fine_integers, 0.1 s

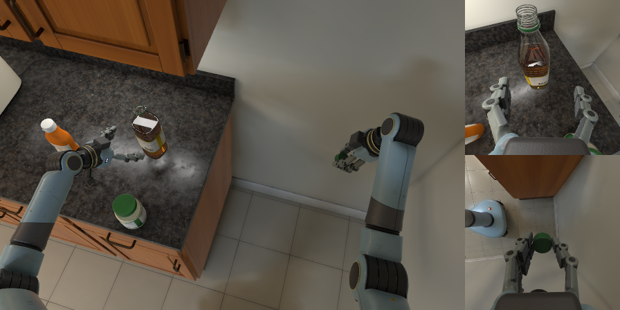R 631 -141 1185, 11 31 -94, 99 -6 10, 35. L 549 488 1103, 73 -26 -64, -38 -92 -5, 104. Camera 122 27 2039, 45 13 -88, 28 -96 0
63073,-14092,118476,-21410,-20440,-4492,3494,54851,48763,110278,26821,-5599,12783,10400

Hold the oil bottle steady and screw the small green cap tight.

65094,-13303,122432,-21548,-21072,-3657,2380,56983,49580,110375,25612,-4551,14943,10343
